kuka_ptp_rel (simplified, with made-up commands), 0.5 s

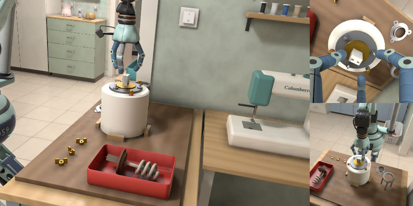R joints -11 13 88 -2 69 -80, 478 87 251, 1 0 -100, -3 100 0, 64, tips 0 -41 146, 35 20 147, -35 20 147. Torso joints 198. Base. Camera 760 -838 494, -16 92 -36, 97 21 10

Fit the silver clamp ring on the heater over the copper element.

PTP_REL {A1 -14.06, A2 -4.86, A3 10.52, A4 -3.25, A5 -4.52, A6 13.51}
GRIP(67.8)
